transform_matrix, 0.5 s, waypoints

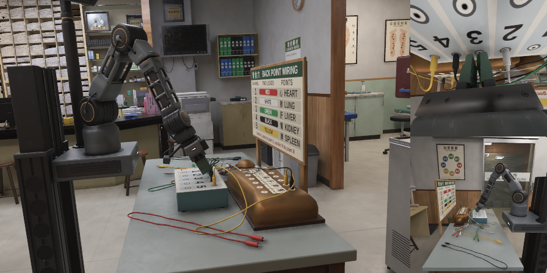R 440 -236 103, 46 -6 -89, 0 100 -6, 10. Base. Camera 323 -1284 390, 11 98 -16, 99 -12 -6
matrix: -0.890 0.000 0.456 0.440 -0.028 0.998 -0.057 -0.236 -0.455 -0.063 -0.888 0.103; gripper: 0.010
base: 0.000 0.000 0.000

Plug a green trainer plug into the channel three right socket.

matrix: -0.895 0.001 0.446 0.439 -0.027 0.998 -0.057 -0.236 -0.446 -0.063 -0.893 0.089; gripper: 0.000
